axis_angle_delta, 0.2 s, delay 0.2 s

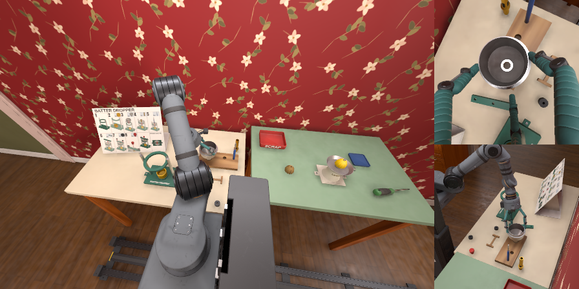R 112 -521 109, -32 -29 -90, -91 37 21, 116. Base. Camera -49 90 868, 9 -66 -74, -99 -14 0

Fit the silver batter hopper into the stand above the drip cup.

position: 2.9 2.0 7.5; rotation: -0.27 0.23 0.93 2.0; gripper: 10.9
